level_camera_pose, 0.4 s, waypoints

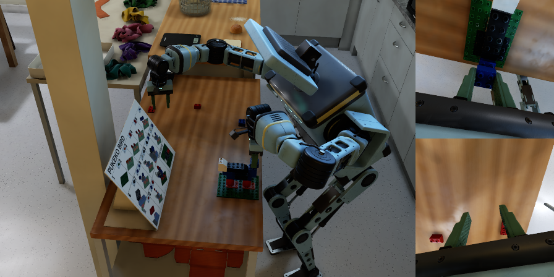R -196 1067 1576, 1 100 1, -99 1 -17, 52. L 186 1024 1155, 0 100 0, 9 0 100, 30. Base. Camera 1164, 1 62 78, 100 -1 0
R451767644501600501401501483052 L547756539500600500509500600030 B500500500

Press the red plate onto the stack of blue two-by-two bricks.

R437779665500600502400500509052 L547756539500600500509500600000
